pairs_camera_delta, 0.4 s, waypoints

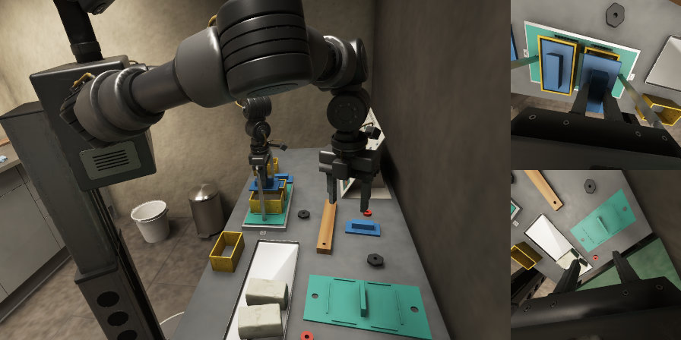R 202 69 637, 13 89 44, 78 18 -60, 60. L 34 42 1115, 13 89 44, -21 46 -86, 25. Base. Camera 1486, -13 -89 -44

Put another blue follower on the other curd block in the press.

R: position x=+0 y=+0 z=+0 | L: position x=+2 y=+8 z=+3 grip=-9 | base forward=+0 left=+0 turn_left=+0.0
